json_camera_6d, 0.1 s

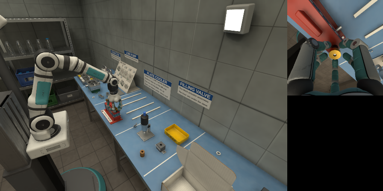R -229 109 1130, 0 86 50, 54 43 -73, 44, tips 0 -30 147, 28 -9 147, 18 24 147, -17 24 147, -28 -9 146. Base. Camera 786, 0 -86 -51
{"arm": {"position": [-0.229, 0.109, 1.130], "rotation": [0.844, -0.271, 0.464, 0.537, 0.426, -0.728], "gripper": 0.044, "thumb": [0.000, -0.030, 0.147], "index": [0.028, -0.009, 0.147], "middle": [0.018, 0.024, 0.147], "ring": [-0.017, 0.024, 0.147], "little": [-0.028, -0.009, 0.146]}, "base": [0.000, 0.000, 0.000]}

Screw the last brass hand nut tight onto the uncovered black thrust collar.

{"arm": {"position": [-0.228, 0.109, 1.130], "rotation": [0.523, -0.430, 0.736, 0.852, 0.262, -0.453], "gripper": 0.044, "thumb": [0.000, -0.029, 0.146], "index": [0.028, -0.008, 0.146], "middle": [0.018, 0.024, 0.146], "ring": [-0.017, 0.024, 0.146], "little": [-0.028, -0.009, 0.146]}, "base": [0.000, 0.000, 0.000]}
